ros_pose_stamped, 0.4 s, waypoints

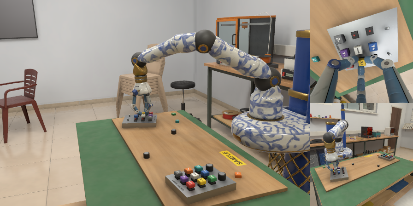R 567 -240 58, -3 7 -100, 44 -89 -7, 17, tips 0 -17 146, 15 8 146, -14 7 145. Base. Camera 892 1092 462, -27 -93 -25, -96 28 -4
pose: {position: {x: 0.5668, y: -0.2398, z: 0.0580}, orientation: {x: -0.973, y: -0.227, z: 0.007, w: 0.035}}
gripper: {position: 0.0171}
thumb: {thumb_x: 0.0000, thumb_y: -0.0170, thumb_z: 0.1464}
index: {index_x: 0.0146, index_y: 0.0084, index_z: 0.1458}
middle: {middle_x: -0.0141, middle_y: 0.0071, middle_z: 0.1454}
base: {forward: 0.0000, left: 0.0000, turn_left: 0.000}

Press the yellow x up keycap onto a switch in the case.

pose: {position: {x: 0.5669, y: -0.2385, z: 0.0615}, orientation: {x: -0.974, y: -0.227, z: 0.002, w: 0.013}}
gripper: {position: 0.0022}
thumb: {thumb_x: 0.0000, thumb_y: -0.0080, thumb_z: 0.1425}
index: {index_x: 0.0057, index_y: -0.0002, index_z: 0.1411}
middle: {middle_x: -0.0047, middle_y: 0.0006, middle_z: 0.1412}
